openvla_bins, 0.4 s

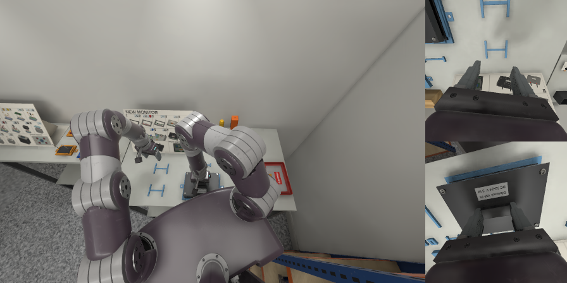R -63 234 868, 0 55 83, -100 -3 2, 59. L -331 84 852, 0 55 84, -97 -20 13, 66. Base. Camera 929, 0 -55 -84

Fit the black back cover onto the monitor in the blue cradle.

125 128 129 128 128 128 133 128 128 128 128 128 128 179 128 128 128
